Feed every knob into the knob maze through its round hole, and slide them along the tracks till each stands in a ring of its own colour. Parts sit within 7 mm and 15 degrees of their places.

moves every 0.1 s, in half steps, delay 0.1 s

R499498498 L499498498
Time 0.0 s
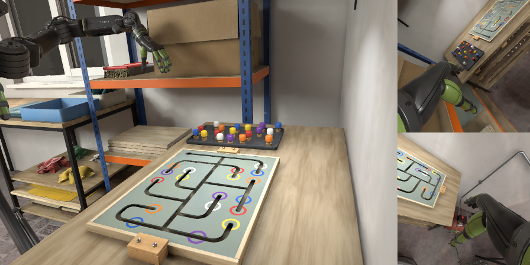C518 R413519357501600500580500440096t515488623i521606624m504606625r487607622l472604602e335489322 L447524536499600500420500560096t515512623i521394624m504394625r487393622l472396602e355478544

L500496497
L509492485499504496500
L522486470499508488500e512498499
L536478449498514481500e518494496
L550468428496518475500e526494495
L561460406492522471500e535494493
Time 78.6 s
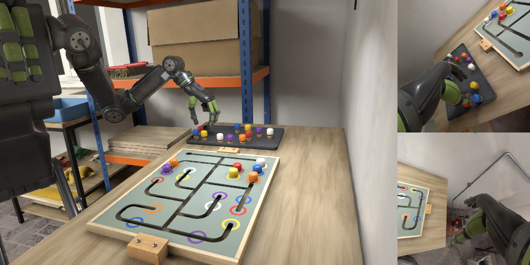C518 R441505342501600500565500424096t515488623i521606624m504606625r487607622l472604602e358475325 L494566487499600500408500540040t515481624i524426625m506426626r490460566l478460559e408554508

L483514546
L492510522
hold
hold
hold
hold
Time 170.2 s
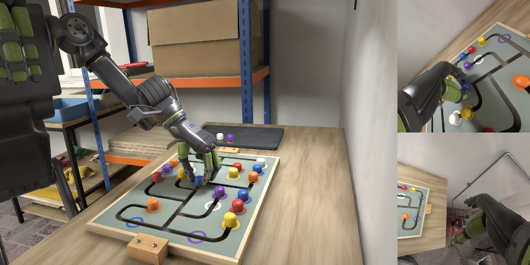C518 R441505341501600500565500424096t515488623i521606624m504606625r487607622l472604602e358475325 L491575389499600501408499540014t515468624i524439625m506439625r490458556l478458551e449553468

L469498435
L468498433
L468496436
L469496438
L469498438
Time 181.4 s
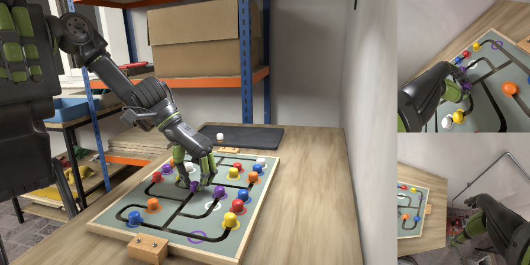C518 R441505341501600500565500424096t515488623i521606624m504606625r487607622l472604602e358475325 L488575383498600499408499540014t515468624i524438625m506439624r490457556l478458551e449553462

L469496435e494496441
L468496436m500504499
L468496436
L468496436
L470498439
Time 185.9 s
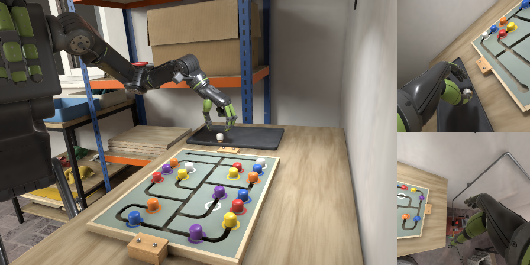C518 R441505342501600500565500424096t515488623i521606624m504606625r487607622l472604602e358475325 L508568466499600500408499540038t515480624i524427625m507427625r490460566l479461560e429532526

hold
hold
hold
hold
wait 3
L496512498t500489500i500511500m500512500
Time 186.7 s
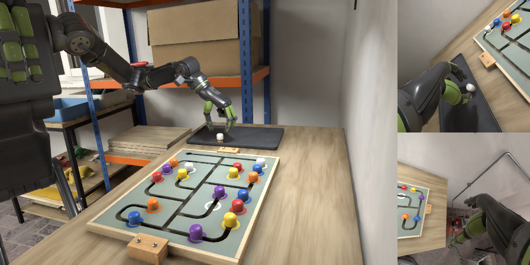C518 R441505341501600500565500424096t515488623i521606624m504606625r487607622l472604602e358475325 L508569468499600500408499540038t515480624i524427625m507427625r490460566l479461560e429532526

L496526498
L497528500t500489500i500512500m500511500
L497520500t500497500i500505500m500505500
Lt500502500i499500500m500501500
Lt501496498i499500499m500502498r500500499l500500499
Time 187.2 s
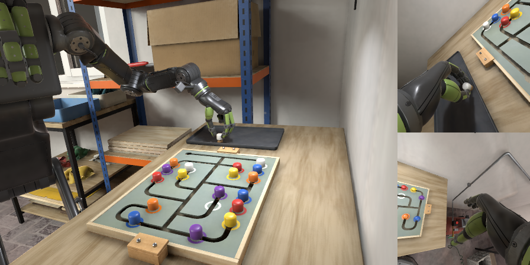C518 R441505341501600500565500424096t515488623i521606624m504606625r487607622l472604602e358475325 L508574467499600500408499540017t515470625i524439626m507438626r490460566l479461560e428533525

Lt501490497i499503499m499504498r500500497l501500497
L498494501t501487497i499505499m499505498
L498472501t501490497i499505498r500500497l501499497
L493450495t500492498i499506498m500506498r500500497l501500497
L471442469t500494499i500505499m500505499l501500498
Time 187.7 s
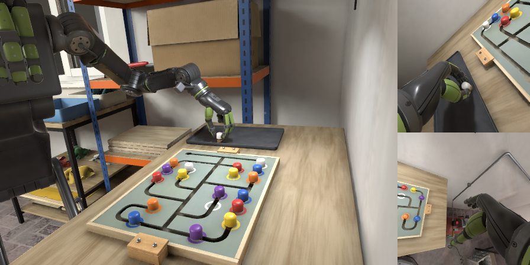C518 R441505342501600500565500424096t515488623i521606624m504606625r487607622l472604602e358475325 L508571468500600500408499540015t515468624i523438625m506439625r490460563l479461556e428532526

L445446446i500504499r500500497l500500498
L429466429t500492498r500500497l500500498e513500495
L421488422t500490497i499504499m500505498l500500498
L421508422t500489497r499499498l500499498
L428522427i499505498m500506497
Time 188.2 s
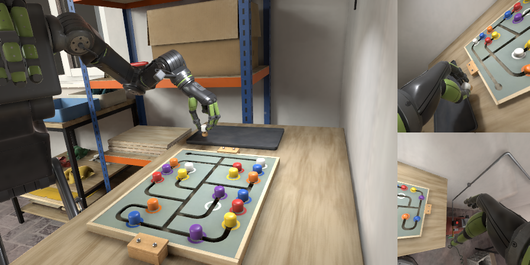C518 R441505341501600500565500424096t515488623i521606624m504606625r487607622l472604602e358475325 L492563451500600501408500540015t515469624i524439625m506439626r491460559l479461553e432534523

L448534450r499499498
L471540472t501489497r500499499l500499499
L487526490t500491497i499504499m500505498
Lt500493498i500503500m500504499r500498499l500499499
hold
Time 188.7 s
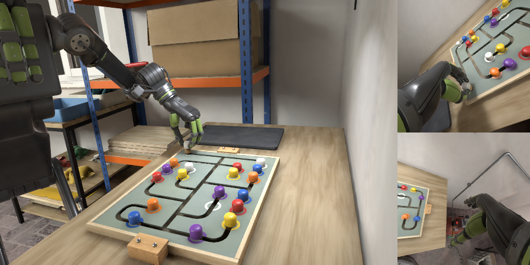C518 R441505341501600500565500424096t515488623i521606624m504606625r487607622l472604602e358475325 L483571442500600501408499540015t515469624i523439625m506439625r490459557l478459551e431538520

Lm500504498
Li499503499
hold
hold
L498498501
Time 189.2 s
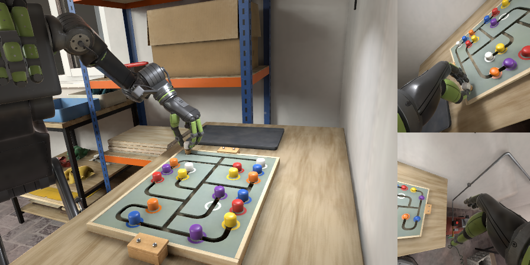C518 R441505341501600500565500424096t515488623i521606624m504606625r487607622l472604602e358475325 L483571442499600500408499540015t515469624i524439625m506439625r490457556l478459551e431538520

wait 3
L499500498
L499502498
L499506498
L497512500
L497514500
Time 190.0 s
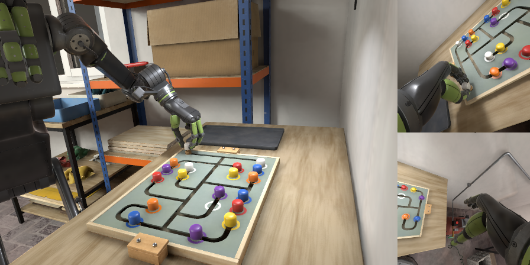C518 R441505341501600500565500424096t515488623i521606624m504606625r487607622l472604602e358475325 L483572441499600500408499540015t515469624i524439625m506439625r490457556l478459551e430539520

L500514500500500500500
L509508495
L523500490
L539496482e542496482
L556496477
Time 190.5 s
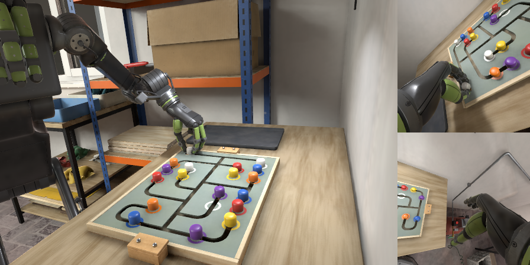C518 R441505341501600500565500424096t515488623i521606624m504606625r487607622l472604602e358475325 L486575440499600501408499540015t515469624i524439625m506439625r490457556l478459551e434539518

L560498473
L562496472
L562496472
L557496476
L542496482t500491498i499504499
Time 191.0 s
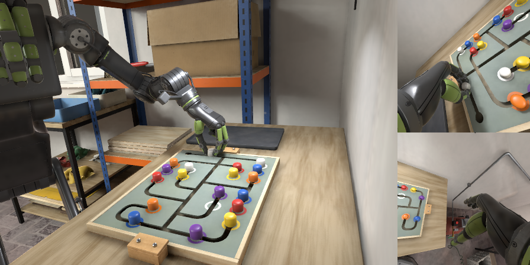C518 R441505341501600500565500424096t515488623i521606624m504606625r487607622l472604602e358475325 L503575433499600501408499540015t515469624i524439625m506439625r490457556l478459551e447539508

L525498486t499493498
L503498478
L485496461t500493498
L474496447
L470496439
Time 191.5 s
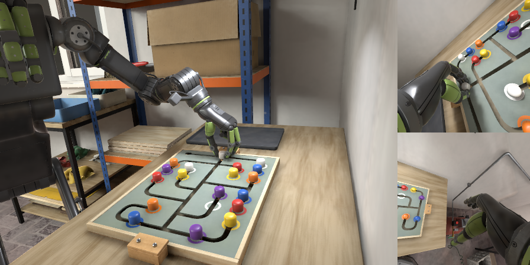C518 R441505342501600500565500424096t515488623i521606624m504606625r487607622l472604602e358475325 L507575427499600501408499540015t514470624i523440625m506439625r490457556l478459551e450540503

L469498435
L469498435
L469498435
L468496433
L468496433
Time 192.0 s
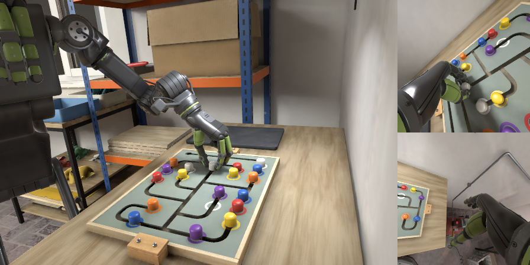C518 R441505341501600500565500424096t515488623i521606624m504606625r487607622l472604602e358475325 L499575408499600501408499540015t514470624i523440625m506439625r490457556l478459551e452547485

L467498435
L468498436
L471496437
L472498435
L471498434
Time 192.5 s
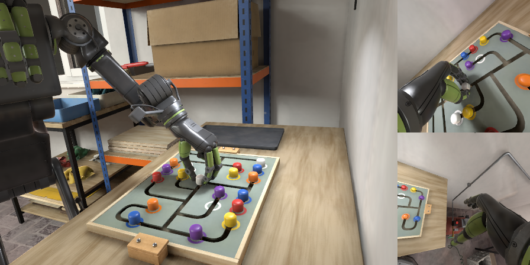C518 R441505341501600500565500424096t515488623i521606624m504606625r487607622l472604602e358475325 L492575392499600501408499540015t514470624i523440625m506439625r490457556l478459551e452551472

L469498435
L469496435
L471496437
L470498439
L473498450e493494452
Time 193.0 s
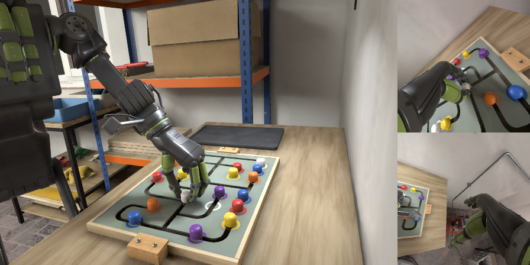C518 R441505341501600500565500424096t515488623i521606624m504606625r487607622l472604602e358475325 L485575374499600501408499540015t514470624i523440625m506439625r490457556l478459551e449552455

L482496461e497492464
L500496474t502492498
L520498484
L542498482
L554498478
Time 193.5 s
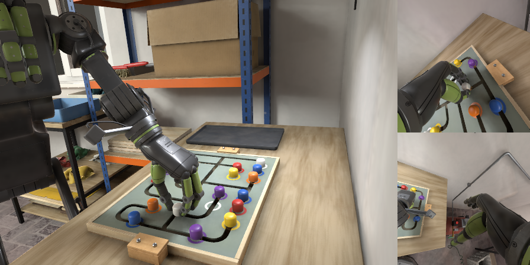C518 R441505341501600500565500424096t515488623i521606624m504606625r487607622l472604602e358475325 L485575363500600501408499540015t515470624i523440625m506439625r490457556l478459551e450549445

L551496488
L544496504t501490497i499505498
L533498525t500492498i499504498
L525496539
L516498540
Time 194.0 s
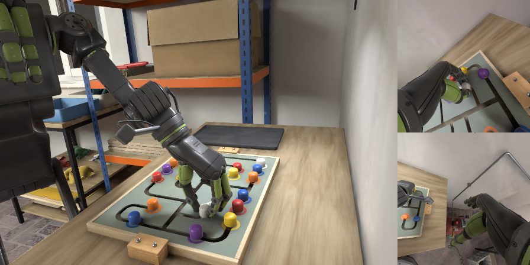C518 R441505341501600500565500424096t515488623i521606624m504606625r487607622l472604602e358475325 L497575364499600501408499540015t515469624i523440625m506439625r490457556l478459551e454547446

L510498533
L506498518
hold
hold
hold
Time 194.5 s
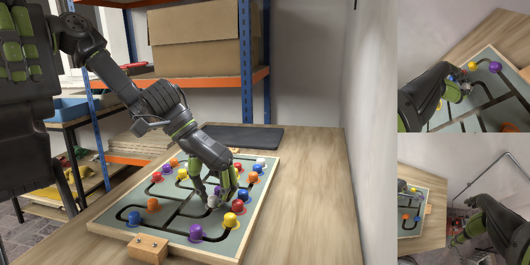C518 R441505341501600500565500424096t515488623i521606624m504606625r487607622l472604602e358475325 L499575370500600501409499540015t515470624i523440625m506439625r490457556l478459551e454547450

Lt500494499i500503499m500503499
L497492500t500498500i500501500m500501500
L497472500t500501500i500499500m500499500
L497448502t500503500i500497500m500497500
L494422515t500505500i500495500m500495500
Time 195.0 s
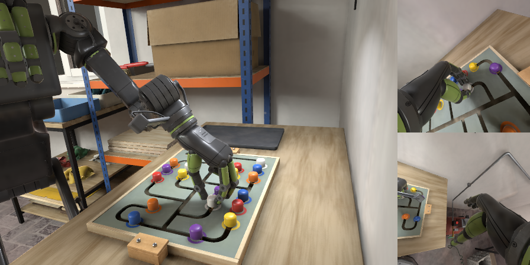C518 R441505341501600500565500424096t515488623i521606624m504606625r487607622l472604602e358475325 L499570370500600501409499540017t514471624i523439625m506438625r490457556l478459551e455546449

L486408531t500516500i500483501m500482500r500500503l500500503e526478507
L476414557t501516500i500481501m500481500r500501504l500501503
L468432579i500485500r500502507l501502506
L462456594t500506500l500501504
L458470602r500500503l500500503
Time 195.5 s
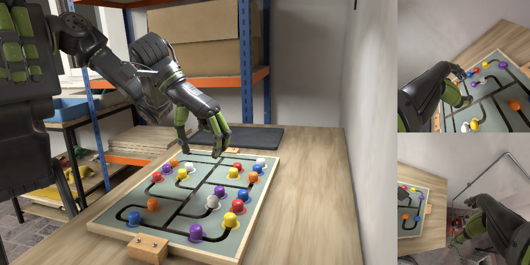C518 R441505341501600500565500424096t515488623i521606624m504606625r487607622l472604602e358475325 L494551383500600500409500540054t515488624i523419625m506418625r490459562l478460556e460544455

L457484605t500501500r500500502l500500502
L458492599r500500502
L466506577
L478516550l501500501
L489512524r500501501
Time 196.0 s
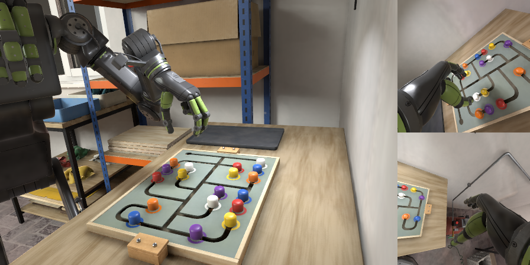C518 R441505342501600500565500424096t515488623i521606624m504606625r487607622l472604602e358475325 L484550408500600500408500540057t515489624i523417625m506417625r490459565l478460559e455547479

hold
Ll500501501
hold
hold
hold
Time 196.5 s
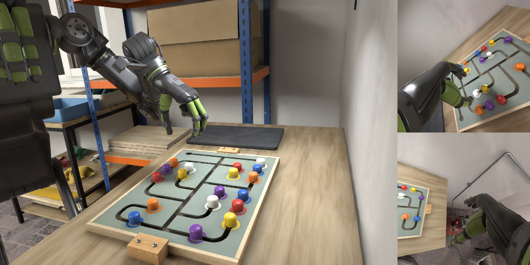C518 R441505341501600500565500424096t515488623i521606624m504606625r487607622l472604602e358475325 L484551409499600501408499540057t515489624i523417625m506417625r490460566l479461560e454547480

hold
hold
hold
hold
hold
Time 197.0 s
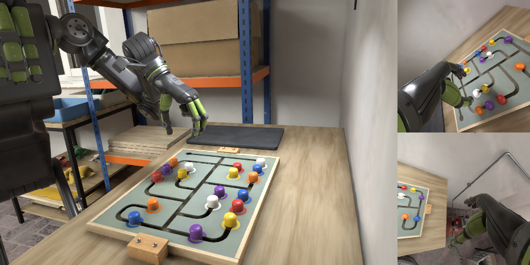C518 R441505341501600500565500424096t515488623i521606624m504606625r487607622l472604602e358475325 L484551409499600501408499540057t515489624i523417625m506417625r490460566l479461560e454547480

done
